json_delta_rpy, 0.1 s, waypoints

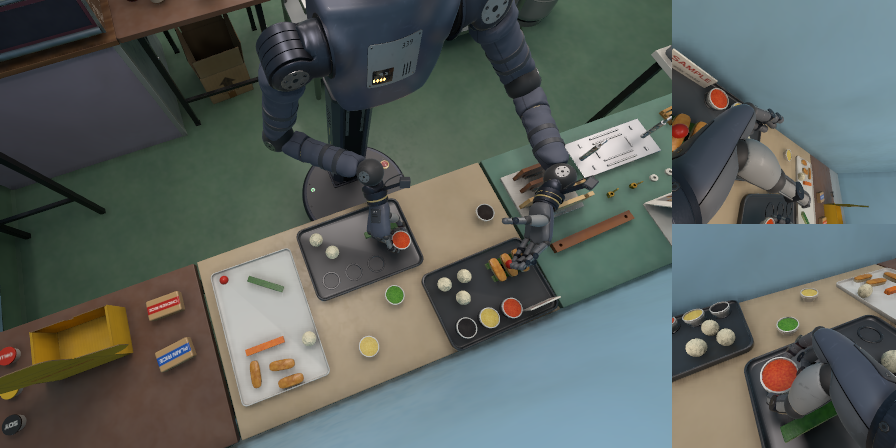R 430 -60 67, 42 49 -76, 76 -65 0, 33, tips 15 15 124, 15 81 125, 7 45 63, -10 43 56, -22 42 51. L 570 152 222, 4 -99 9, -93 0 36, 96, tips 15 12 123, 21 -106 124, 4 -106 125, -13 -107 122, -28 -104 102. Base. Camera 620 -319 1041, -29 10 -95, 36 93 -1

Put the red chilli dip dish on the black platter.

{"right": {"position": {"x": 22.9, "y": -63.7, "z": -9.6}, "rotation": {"roll": -0.3, "pitch": -0.3, "yaw": -11.9}, "grip": 0.18, "thumb": {"thumb_x": 0.2, "thumb_y": 8.6, "thumb_z": -1.0}, "index": {"index_x": 0.7, "index_y": -8.4, "index_z": -0.7}, "middle": {"middle_x": 0.0, "middle_y": -0.7, "middle_z": -0.4}, "ring": {"ring_x": -0.1, "ring_y": 0.2, "ring_z": -0.3}, "little": {"little_x": 0.8, "little_y": -1.3, "little_z": 1.4}}, "left": {"position": {"x": 0.2, "y": 0.0, "z": 0.1}, "rotation": {"roll": 0.1, "pitch": 0.0, "yaw": 0.0}}}
